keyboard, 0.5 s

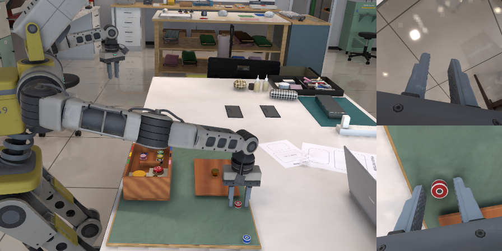R 175 664 911, 0 100 0, -100 0 0, 37. L -348 490 1658, 0 100 0, -72 0 -70, 25. Base. Camera 693, 1 41 91, 100 -3 0

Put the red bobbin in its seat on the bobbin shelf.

R> f1 x21
